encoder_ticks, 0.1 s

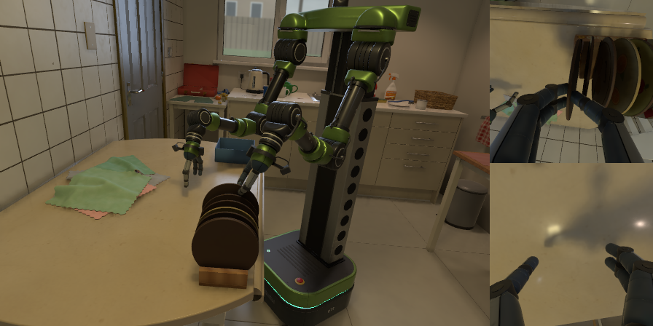R joints -12 23 83 22 -73 146, 645 -66 837, 0 0 -100, -70 -71 0, 101, tips 0 -59 146, 12 58 146, -12 59 147. L joints 15 24 103 -5 -85 -134, 660 330 965, 29 -32 -90, 61 79 -8, 0, tips 0 6 145, 12 -9 146, -12 -9 146. Torso joints 587. Base. Camera 1073 967 1342, -51 -78 -36, -85 52 6
1917,2315,2995,2298,1220,3710,101,0,-59,146,12,58,146,-12,59,147,2216,2320,3216,1985,1085,521,0,0,6,145,12,-9,146,-12,-9,146,587,0,0,2048

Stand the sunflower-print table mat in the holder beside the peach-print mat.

1917,2315,2995,2298,1220,3710,100,0,-60,146,12,59,146,-12,58,147,2213,2315,3215,1980,1093,522,0,0,-20,130,12,16,132,-12,18,130,587,0,0,2048
